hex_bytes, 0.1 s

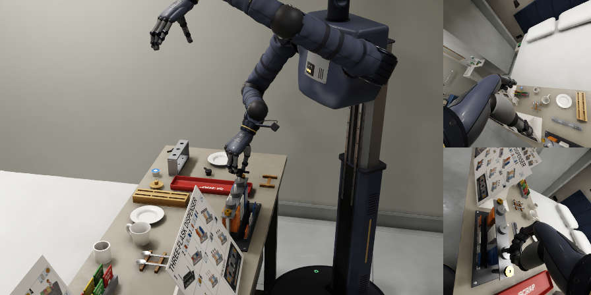R 44 997 1815, 0 100 0, -74 0 -68, 20, tips 14 30 124, 24 64 125, 6 64 124, -10 43 56, -22 42 51. L -162 506 1745, 0 100 0, 89 0 45, 96, tips 15 12 123, 21 -106 124, 4 -106 125, -13 -107 122, -28 -104 102. Base. Camera 1183, -1 45 89, 100 2 0

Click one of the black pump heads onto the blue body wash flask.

8057FE81E81480581BF3C800800800800800800800800800800800800800800800800800800800800800000800800800800800800800800800800800800800800800800800800
